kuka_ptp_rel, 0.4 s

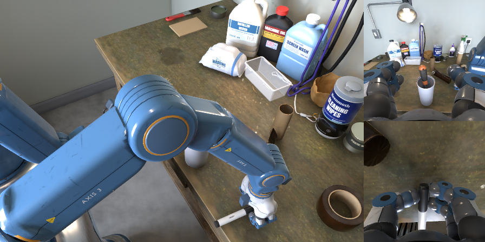R joints -14 60 -37 85 19 36 76, 561 -236 28, 7 -1 -100, -12 -99 0, 13, tips 0 -19 107, 15 17 109, -15 17 109. L joints -84 50 -32 147 58 -73 92, 396 -21 282, 100 4 -4, 5 -100 1, 80, tips 0 52 116, 15 -50 117, -15 -50 118. Torso joints 277. Camera 223 -433 779, 33 56 -76, 87 -50 0

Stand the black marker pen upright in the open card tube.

R: PTP_REL {A1 -6.10, A2 -13.37, A3 -1.00, A4 11.85, A5 -1.24, A6 -4.15, A7 -2.68}
R: GRIP(0.4)
L: GRIP(79.8)
